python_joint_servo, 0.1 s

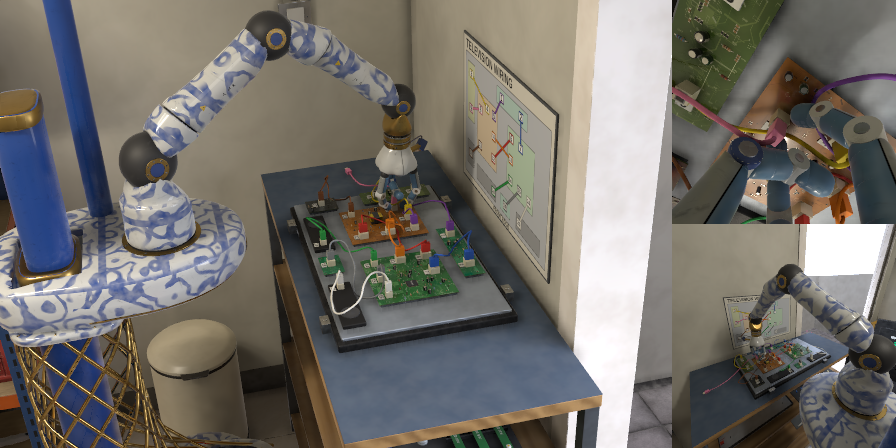R joints -17 49 -9 83 14 51 87, 582 118 54, -5 6 -100, 7 -100 -7, 26, tips 0 28 106, 17 5 146, -17 3 146. Torso joints 590. Base. Camera 103 -1693 1053, 16 86 -49, 97 -22 -6
arm.servo_j([-0.292, 0.861, -0.159, 1.447, 0.247, 0.891, 1.520])
arm.gripper.move(0.026)
arm.move_thumb(0.000, 0.028, 0.106)
arm.move_index(0.017, 0.005, 0.146)
arm.move_middle(-0.017, 0.003, 0.146)
torso.move(0.590)
base.move(0.000, 0.000, 0.000)

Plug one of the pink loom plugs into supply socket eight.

arm.servo_j([-0.292, 0.862, -0.160, 1.447, 0.247, 0.890, 1.520])
arm.gripper.move(0.037)
arm.move_thumb(0.000, 0.028, 0.102)
arm.move_index(0.023, 0.011, 0.147)
arm.move_middle(-0.024, 0.011, 0.147)
